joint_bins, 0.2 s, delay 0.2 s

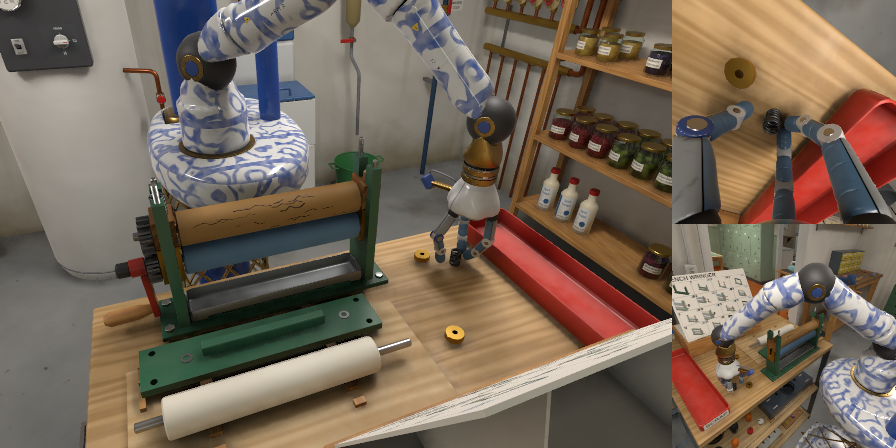R joints -50 53 -11 83 12 46 -55, 460 367 27, 0 0 -100, 1 100 0, 28, tips 0 -47 147, 8 5 147, -8 5 147. Torso joints 584. Base. Camera 987 -124 519, -77 34 -54, 39 92 2

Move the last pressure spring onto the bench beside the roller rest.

128 115 127 131 125 137 129 50 128 128 128 128 128 128 128 128 128 128 128 128 128
